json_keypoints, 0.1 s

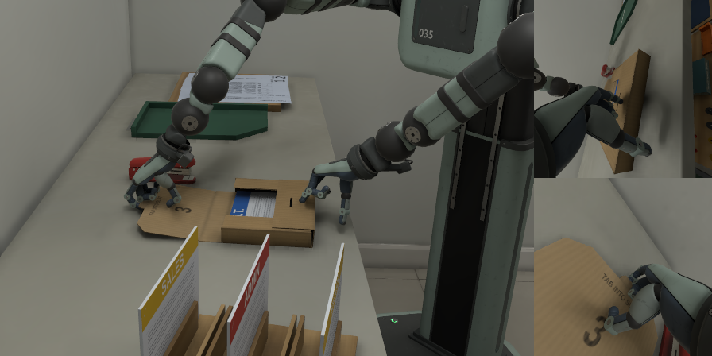R 620 -269 6, -11 10 -99, 71 -69 -15, 30, tips 13 10 91, 13 69 91, 5 37 63, -8 34 55. L 408 -27 39, 28 -12 -95, -16 97 -17, 57, tips 13 10 103, 13 -83 105, 5 -37 63, -8 -33 55. Base. Camera 1254 786 579, -61 -70 -38, -76 65 3
{"right": {"points": [633.6, -281.6, 124.3, 602.3, -252.2, 9.5, 637.7, -286.5, 1.9], "thumb": [13.0, 10.2, 90.8], "index": [13.0, 68.6, 91.4], "middle": [5.1, 36.7, 62.6], "ring": [-8.5, 33.7, 55.4]}, "left": {"points": [374.5, -12.9, 153.0, 401.8, 10.7, 32.2, 413.9, -64.7, 45.0], "thumb": [13.2, 10.1, 102.9], "index": [13.0, -83.0, 105.4], "middle": [5.3, -36.9, 62.7], "ring": [-8.3, -33.4, 55.5]}, "base": [0.0, 0.0, 0.000]}

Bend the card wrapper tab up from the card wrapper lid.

{"right": {"points": [621.4, -268.4, 118.4, 599.8, -249.5, -0.7, 635.3, -284.0, -2.3], "thumb": [12.8, 9.8, 90.8], "index": [13.0, 68.5, 91.4], "middle": [5.1, 36.7, 63.0], "ring": [-8.5, 33.7, 55.7]}, "left": {"points": [374.9, -13.2, 146.8, 401.9, 11.6, 26.7, 413.5, -60.2, 37.0], "thumb": [13.1, 10.1, 102.8], "index": [14.9, -74.4, 107.3], "middle": [5.3, -36.9, 63.0], "ring": [-8.5, -34.0, 56.1]}}
